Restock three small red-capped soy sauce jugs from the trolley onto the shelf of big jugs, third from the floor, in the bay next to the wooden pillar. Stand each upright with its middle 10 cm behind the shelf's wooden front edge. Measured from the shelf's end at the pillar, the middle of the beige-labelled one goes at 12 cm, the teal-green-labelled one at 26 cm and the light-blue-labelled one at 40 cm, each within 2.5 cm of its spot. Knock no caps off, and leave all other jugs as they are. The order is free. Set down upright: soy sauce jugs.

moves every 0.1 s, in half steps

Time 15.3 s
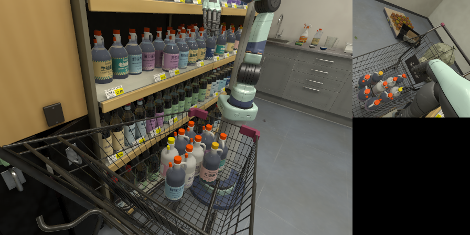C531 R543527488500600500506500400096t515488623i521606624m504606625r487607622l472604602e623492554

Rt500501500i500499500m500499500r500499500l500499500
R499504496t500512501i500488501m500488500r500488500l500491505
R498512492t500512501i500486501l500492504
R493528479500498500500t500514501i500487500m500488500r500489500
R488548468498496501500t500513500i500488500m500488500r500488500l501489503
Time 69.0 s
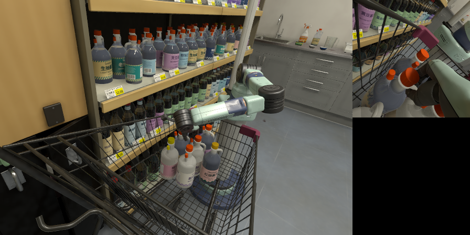C531 R528654457505599511538488592000t515545623i521554625m504562625r488554622l473557609e608581439

Rt503520490i499486494
Rt503521490m500493498r500499500
Rt504521490i500485494
hold
Rt504522489
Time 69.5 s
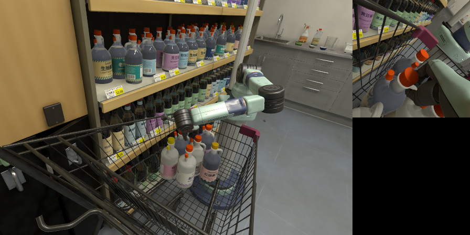C531 R528654457505599511538488592000t516544623i522553625m504562625r488554622l473556609e608581439

Ri498485493
Rm501493497
Rt502515494i499489496m501495498
Ri499490496
Rt503516493i499489495
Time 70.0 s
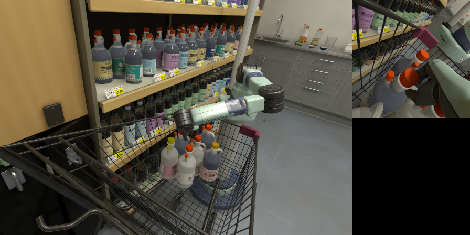C531 R528654457505599511538488592000t515544623i521553625m505562625r488554622l473556609e608581439

Rt503519492i499488495
Rt504520491m500495498
Rt504521490i499487494m500494497
R496500501t504522489i498485493m500493497
R492498502t504519491i499487494m500494497
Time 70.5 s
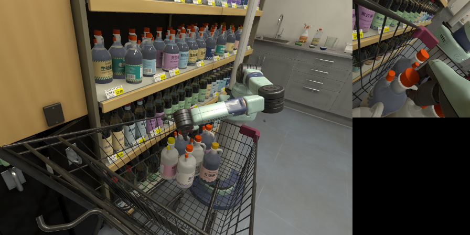C531 R527654457505599511538488592000t514545623i519553625m504561624r488554622l473556609e608581439

R489496504t504514494i500490496m500495498
R483492506t505515494i501489496
R479488507
R475480508
R473468509t503517493i499488495
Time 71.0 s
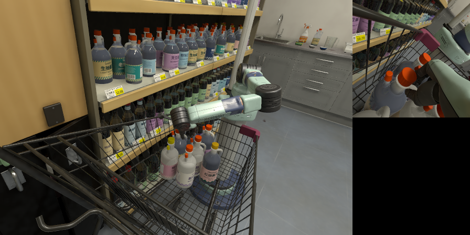C531 R524652458505599511538488592000t516544623i522554625m504561624r488554622l473556609e605580439

R473450509t503520491i498486494
R475432508t503523489i498484493m500494498e489474504
R481412506501498502500
R487398504503496501500l500499500
R492384502505492503500
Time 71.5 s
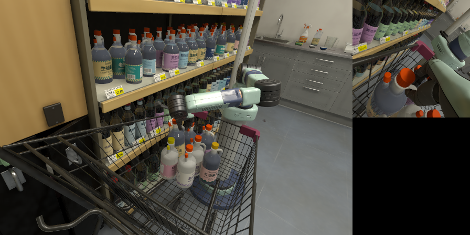C531 R519637460505599512537487592000t516544623i523554625m504562625r488554622l472555609e603575440

R496374499508488504500
R499366498510480505500e533452504
R501360497512476505500
R503356497516470505500
R503352497519464506500
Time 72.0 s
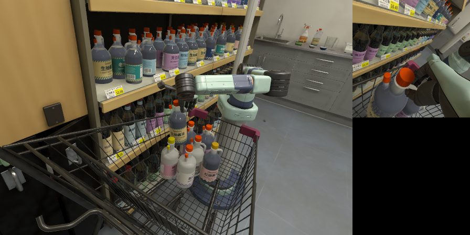C531 R519610460500598520523480595000t516544623i523553625m504561625r488554622l472555609e609564441

R501350496521460508500
R496352495523458507500e551466509
R486360490524458509500e542474507
R475368487524456509500e530478507
R460378481524456509500e517478507
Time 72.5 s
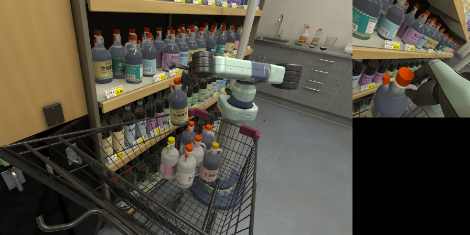C531 R516582459487593534495466594000t515544623i523553625m504561624r488554622l472555609e618557443

R446388476526456508500t505522489i497484492e502480506
R431400470526456508500
R417408466524456509500
R406416463524454509500m500491496
R400420463524454509500
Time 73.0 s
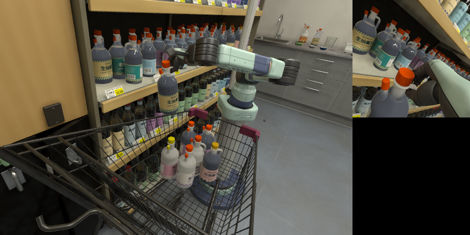C531 R500563453471586543469449580000t516545623i527550624m504562625r488554622l472555609e614553444

R397422462524454509500
R395422461524454509500t505521490i492486493
R399426461522456510500
R406430463521458508500
R416436468520462508500
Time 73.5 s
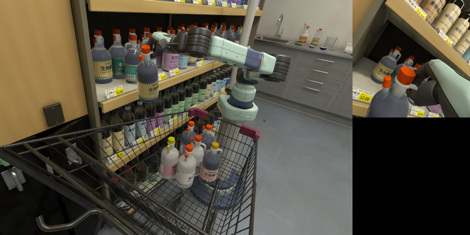C531 R478548446454576545450436558000t515545622i524551624m504561625r488554622l472555609e605551445

R426444473517468507500
R440454477513474506500t507521490
R452464482510478505500
R468474487
R481482494503490503500t508521490m501493496
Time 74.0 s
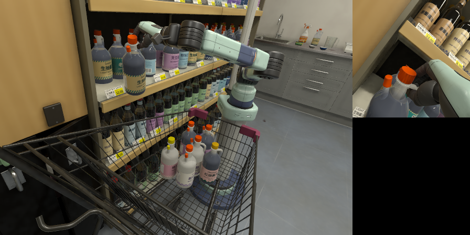C531 R467541442444571543444430544000t516545623i524551624m504560625r488554622l472555609e598549447

hold
Ri495484492
hold
Ri496484492
Rt503523489i497485493m500495497
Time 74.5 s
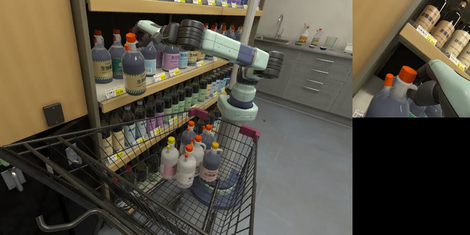C531 R466540442443571542444429542000t514545623i521552624m505559624r488554622l472555609e598548447

Ri498486494
Rt506523489
R498496501i500487494
R491496505i502487495r501496498e491506499
R480494515i501487494
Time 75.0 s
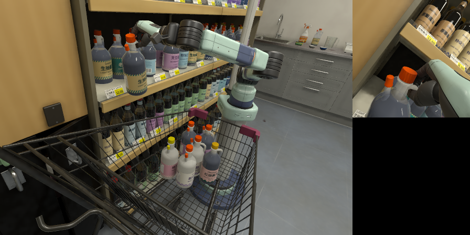C531 R465540442443571542444429542000t513545623i521552625m505559623r488553621l472555609e598549447

R466494526i499486493m500496498
R450494539499500498500r500498499
R436494548t507524488
R424494556
R419494560497500499500
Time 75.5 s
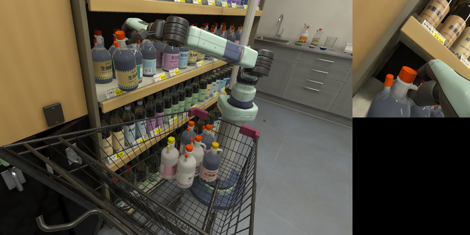C531 R453540451444571542443430543000t513545622i521551624m505558623r488552621l472555609e589548450

R415494563497500497500
R415494563
R420494559
R429496553497500499500m500496499
R443498544497498497500
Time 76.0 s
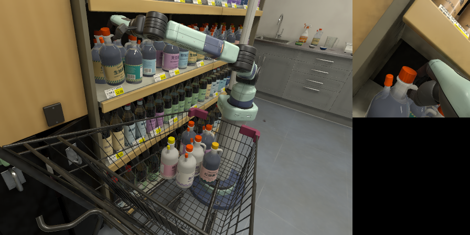C531 R437540464445573541442432544000t513545622i521552624m505559624r488552621l472555609e573547457

R454504534496498495500
R466514526493500492500t507524488
R475524519492500490500
R482532514489500487500t508524488
R487534511489500487500
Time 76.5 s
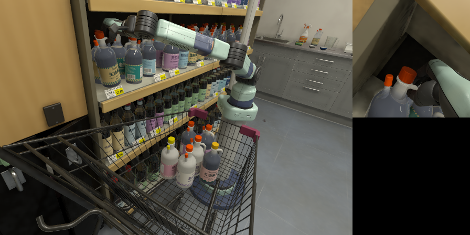C531 R430545468450578537437438547000t513545623i521552624m505559624r488552621l472555609e566546463

R490532509490500489500
R496528508
R501522510491500499500t507525487
R507516517490500501500
R513510527483500506500m499497498
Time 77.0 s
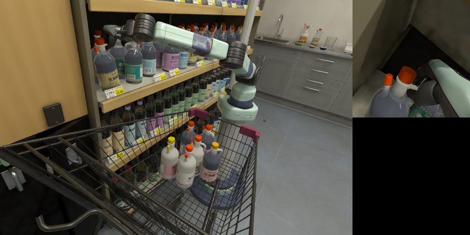C531 R430552471453582532435443551000t513545622i521552624m505559624r488552621l472555609e565546463

R518506536479500507500
R520506544475500508500e544478486
R520506544476500510500e542478488
R517506541478500509500
R514504536482500508500
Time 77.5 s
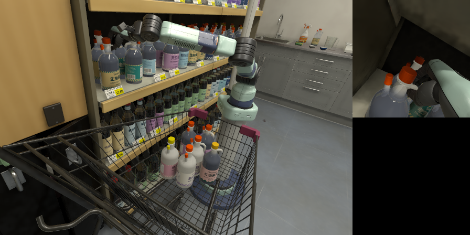C531 R433554479447583518439448559000t513546622i521552624m504559623r488552621l472555609e573541460

R510500524487500504500
R507498517490500503500t508525487
hold
hold
hold
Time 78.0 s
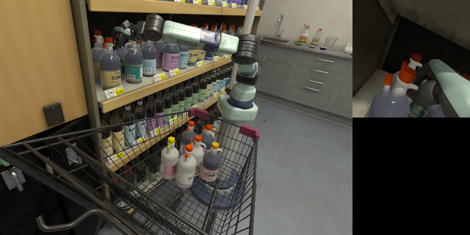C531 R434554481446583514440450562000t513546622i521552624m504559623r488552621l472555609e576539461

hold
Rt502485503i500505501m500506499r501506500l500505500
Rt504483503i499505501l498510502
Rt505483503i499512503m500511504r501512504l499510502
R500506500t500483502i500512503m500511504r500512503l500511501
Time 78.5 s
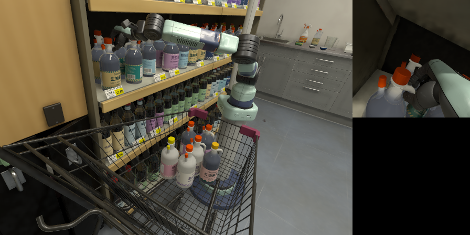C531 R434553482445583514440450562015t517534624i520561627m504569625r489562623l471565611e576538461

Rt496482501i501512502m500512503r499512503l500511500
Rt493484501i501512501m500512502r499512502l501511500
Rt490486502i501512501m500512502r499512502l501511499
Rt490492502i501512500m500512501r499512501l502511498
Rt492497502i501512500m500512501r499512500l502511498
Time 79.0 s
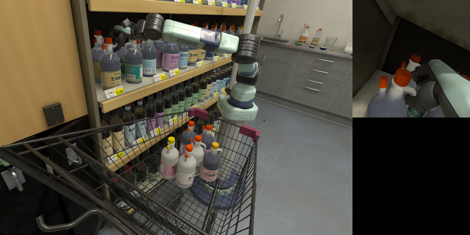C531 R434553481445582514440450562037t511532624i522581629m504588628r487582626l473584610e576538461

Rt495502500i501512499m500513500r499512500l500511497
R500510500t499504499i501512498m500513499r499512499l499510497
Rt502505498i501512498m500513498r499512498l498510496
Rt502503498i500512497m500513497r499512498l498510496
Rt502499499i500512497m500513497r499512497l498509496
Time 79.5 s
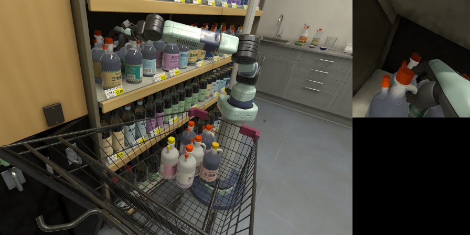C531 R434554481446583514440450562051t512538623i523601626m504609626r486602624l471601604e576539461

Rt502497499i501511496m500512496r499512496l498507496
Rt502497499i501510496m500512496r499512496
R499500498503500501500t503499499i501505498m500512495r499512495l499504498
R501500497508498504500t503502499m500512495r499512495
R503498495516496510500t503505499i500505498m500511494r499511494l499504498
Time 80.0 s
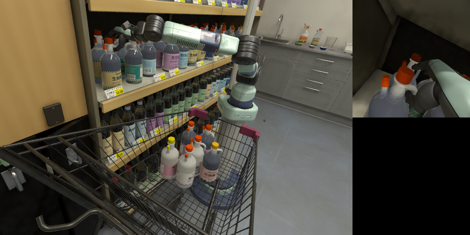C531 R434554481445582516440448561067t515538621i524612622m503630619r484622617l469607601e576539460

R504498494526492515500t502505500i500505497m500508495r500509494l499505497
R506498492535490518500t501502503i500505498r500507495l499504497
R506496492540488521500t499500503i500505497r500505496
R506496492541488522500t498499502l499505496
R508498491542488524500t497497500i500502499l499504497
